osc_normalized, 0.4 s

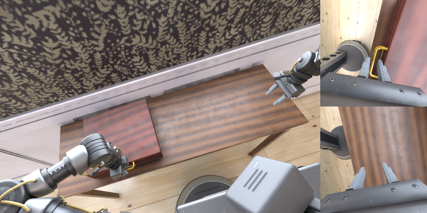R 435 -368 136, 0 30 -95, 100 -1 0, 49. L 335 380 88, -8 0 -100, 100 0 -8, 21. Base. Camera 128 145 883, 51 -1 -86, -26 -95 -15

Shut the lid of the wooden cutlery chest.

[0.000, 0.000, 0.000, 0.000, 0.000, 0.000, 0.11, 0.001, 0.001, 0.107, 0.000, 0.000, 0.000, 0.62, 0.000, 0.000, 0.000]
